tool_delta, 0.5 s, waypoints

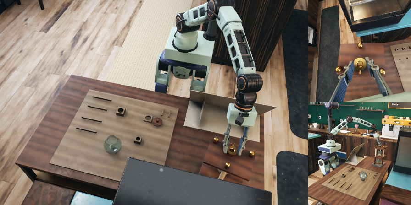R 328 938 521, -7 90 -43, -99 0 16, 42. Base. Camera 2060, 1 78 63, 100 -1 0

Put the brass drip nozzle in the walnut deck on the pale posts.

R502500507500487500490 B500500500
